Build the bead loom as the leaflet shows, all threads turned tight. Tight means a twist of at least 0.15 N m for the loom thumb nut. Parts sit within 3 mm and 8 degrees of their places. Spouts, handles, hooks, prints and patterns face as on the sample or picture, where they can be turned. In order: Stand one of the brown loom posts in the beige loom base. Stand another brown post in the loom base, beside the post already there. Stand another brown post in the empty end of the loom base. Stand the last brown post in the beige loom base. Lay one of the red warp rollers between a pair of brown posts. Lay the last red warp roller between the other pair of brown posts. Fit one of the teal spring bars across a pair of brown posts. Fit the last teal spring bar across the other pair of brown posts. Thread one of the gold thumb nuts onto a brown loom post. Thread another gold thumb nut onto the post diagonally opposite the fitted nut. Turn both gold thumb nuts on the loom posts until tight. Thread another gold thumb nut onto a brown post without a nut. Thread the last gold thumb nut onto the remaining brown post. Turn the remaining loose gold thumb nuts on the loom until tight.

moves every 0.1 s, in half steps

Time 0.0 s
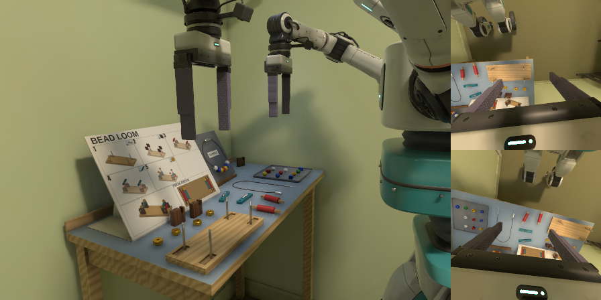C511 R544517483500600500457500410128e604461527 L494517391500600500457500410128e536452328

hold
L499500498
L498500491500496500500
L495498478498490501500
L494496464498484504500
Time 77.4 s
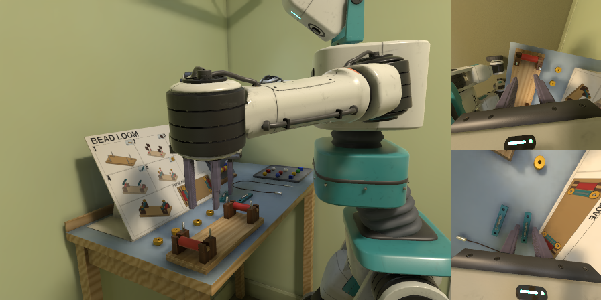C511 R498586499500600500403500522035e546494551 L489562408500600500402500519043e498506334

R500516500
R500508500
hold
hold
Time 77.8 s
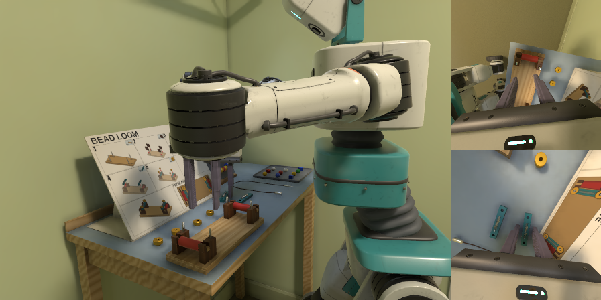C511 R498588499500600500402500522035e546495551 L489562408500600500402500519043e498506334

hold
R500500500500500500466
hold
hold
hold
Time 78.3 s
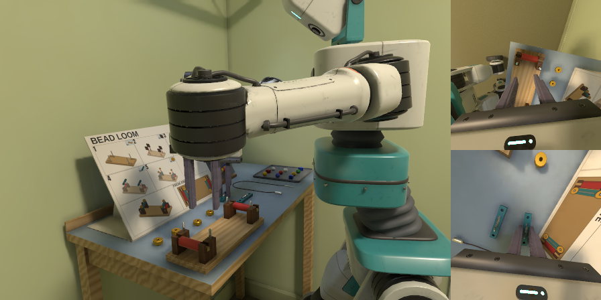C511 R498588499500600500402500522017e546495551 L489562408500600500402500519043e498506334

hold
hold
R500490497500498500500
R504474492500494500500
R505458478500486500500
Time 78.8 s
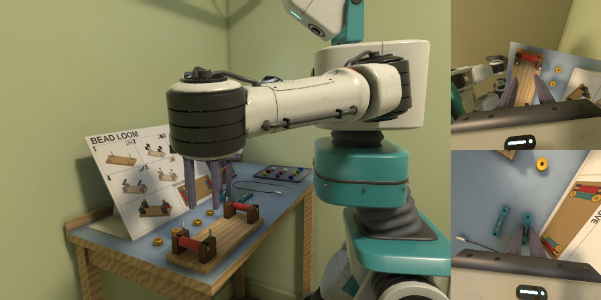C511 R498585498500600500402500519017e546494551 L489562408500600500402500519043e498506334

R507448461502476499500
R512444444502464499500
R515444429500456500500
R517448419499450498500e466468461
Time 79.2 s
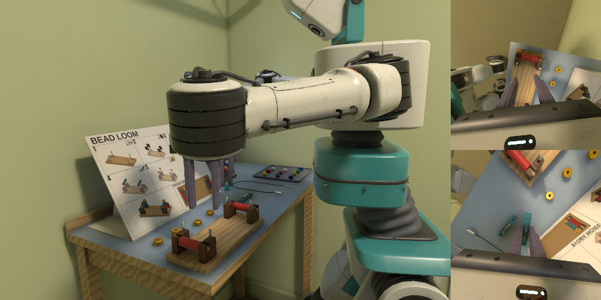C511 R501573484500600500400500490017e542489546 L489562408500600500402500519043e498506334

R517452417499448498500
R519460412500446500500
R520474410500444500500
R520484407499442498500
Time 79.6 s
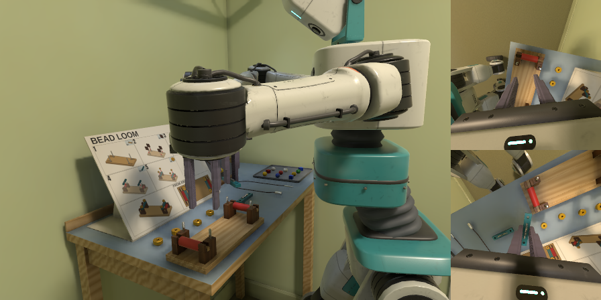C511 R505565465500600501413500450017e533484535 L489562408500600500402500519043e498505334

R519494405499440498500
R520502410500444500500
R516506418498450501500
R512506436497460500500e478502448
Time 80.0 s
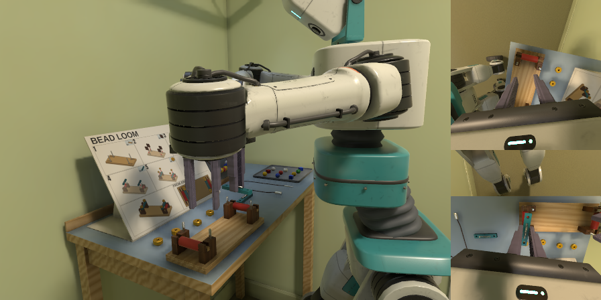C511 R508565448500600501437501422017e524484519 L489562408500600500402500519043e498505334

R509508457497474500500
R505508478500486500500
R501506492
hold
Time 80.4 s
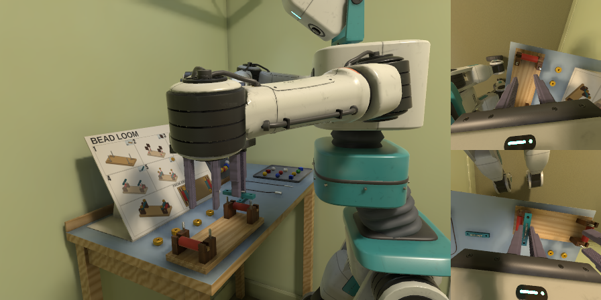C511 R509567442500600501448501414017e522485514 L489562408500600500402500519043e498506334

hold
hold
R501504502498500501500
R501510502
R500510500
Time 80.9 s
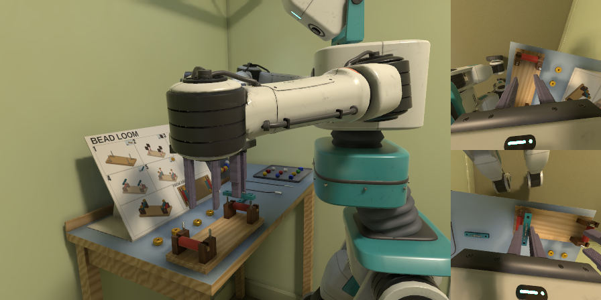C511 R509568442500600500448500415017e522485514 L489562408500600500402500519043e498506334

R500508500
R500506500
R500506500
R500504500
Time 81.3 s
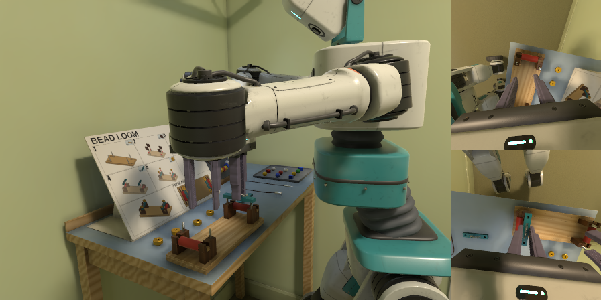C511 R509569442500600500448500415017e522486514 L489562408500600500402500519043e498506334

hold
hold
R500510500
R498518501
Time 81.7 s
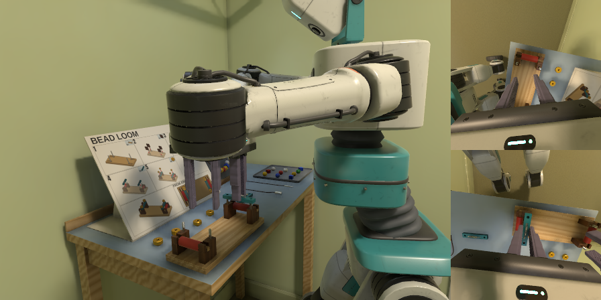C511 R509570442500600500448500415017e522487514 L489562408500600500402500519043e498506334

R498520501
R500514500
R502514499
R500514500
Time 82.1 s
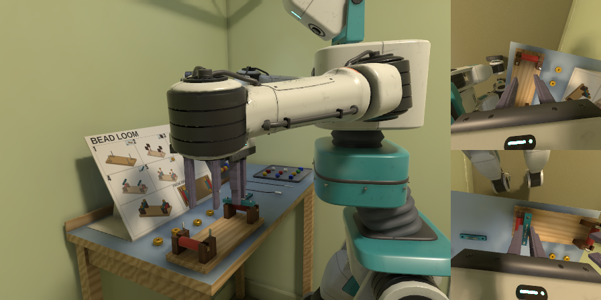C511 R509573442500600499448500415017e521488514 L489562408500600500402500519043e498506334

R500508500
hold
R500502500499500498500
hold
